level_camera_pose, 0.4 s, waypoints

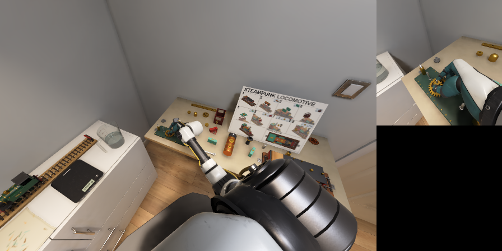R -119 634 523, -68 73 -4, -6 0 100, 4, tips 16 33 125, 16 59 126, 6 45 63, -10 43 56, -22 42 51. Base. Head -34 48. Camera 677, 0 75 67, 100 0 0
R470659381432573496494500600004t500500500i500500500m500500500r500500500l500500500 B500500500 E500500

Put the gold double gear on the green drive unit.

R470659381432573496494500600014t500493500i500508500m500498506r500496504l501497503
